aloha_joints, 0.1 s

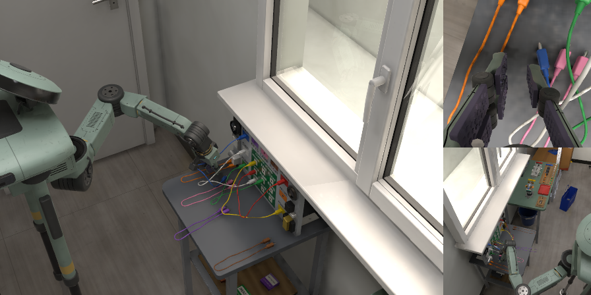R joints -49 94 90 117 -73 -87 -86, 734 -46 815, 33 10 -94, 29 -96 0, 21. Torso joints 612. Base. Camera -64 -1390 2361, 39 63 -68, 84 -54 -1
[-0.862, 1.636, 1.568, 2.049, -1.282, -1.516, -1.497, 0.18, 0.612, 0.000, 0.000, 0.000]

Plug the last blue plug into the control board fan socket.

[-0.807, 1.615, 1.592, 2.012, -1.249, -1.510, -1.515, 0.18, 0.612, 0.000, 0.000, 0.000]
